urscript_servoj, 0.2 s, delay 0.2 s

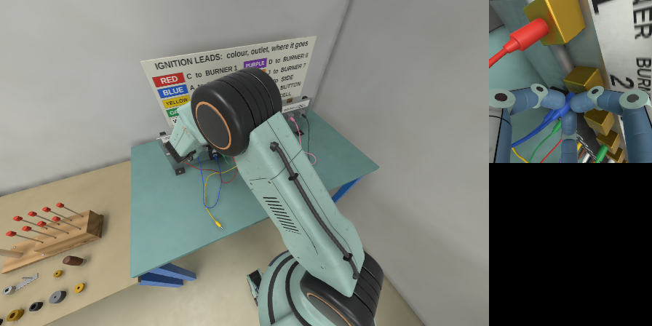R joints -26 36 99 91 -29 -20, 628 190 986, 69 -16 -70, 34 -78 52, 10, tips 0 -15 132, 8 4 130, -13 5 132. Torso joints 301. Base. Camera 39 181 1547, 57 -24 -78, -38 -92 0
servoj([-0.4603, 0.6270, 1.7306, 1.5892, -0.5072, -0.3529])
rq_move(238)
set_thumb([0.000, -0.015, 0.132])
set_index([0.008, 0.004, 0.130])
set_middle([-0.013, 0.005, 0.132])
set_torso([0.301])
set_base([0.000, 0.000, 0.0000])

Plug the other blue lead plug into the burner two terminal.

servoj([-0.4582, 0.6290, 1.7257, 1.5895, -0.5060, -0.3551])
rq_move(226)
set_thumb([0.000, -0.018, 0.132])
set_index([0.011, 0.006, 0.130])
set_middle([-0.015, 0.008, 0.132])
